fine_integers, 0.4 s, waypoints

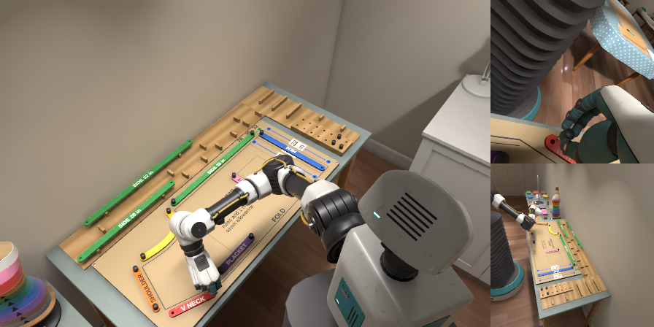R 283 -321 64, 0 4 -100, -17 98 4, 8, tips 14 35 124, 24 58 125, 6 57 125, -10 43 56, -22 42 50. Base. Camera 386 242 1248, -23 -62 -75, -94 35 0
28312,-32147,6381,2732,-31287,-591,798,1427,3467,12403,2350,5817,12464,577,5712,12472,-989,4251,5593,-2183,4177,5049,0,0,0

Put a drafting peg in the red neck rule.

28464,-32059,5373,2641,-31232,-592,0,1527,4467,12103,2267,5459,12326,549,5424,12240,-999,4269,5571,-2146,4179,5044,-53,47,6
